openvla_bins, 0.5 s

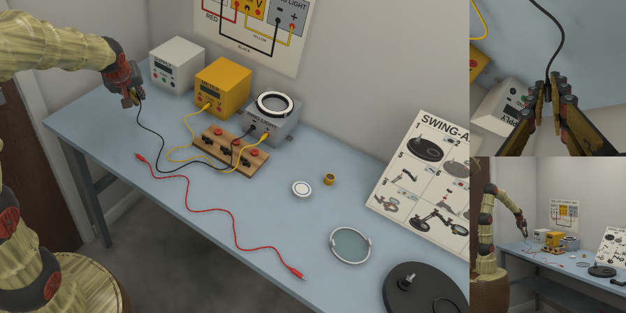R -293 -182 1111, 1 18 98, -96 29 -5, 10. Base. Camera 843, 9 -67 -74

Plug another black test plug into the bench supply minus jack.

141 104 157 127 143 196 0 128 128 128
